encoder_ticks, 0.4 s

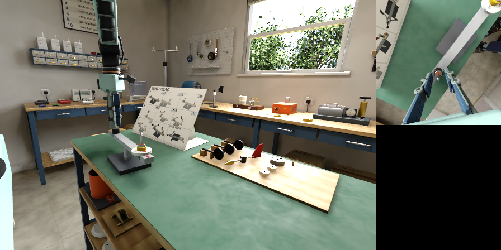R joints -32 48 30 80 -26 59 -69, 401 450 134, 0 -1 -100, -69 -72 1, 36. Torso joints 455. Base. Camera 122 -257 294, 68 70 -23, 72 -69 2
1684,2595,2389,2956,1755,2724,1262,36,455,0,0,2048

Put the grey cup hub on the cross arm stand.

1732,2545,2403,2952,1772,2777,1209,64,455,0,0,2048
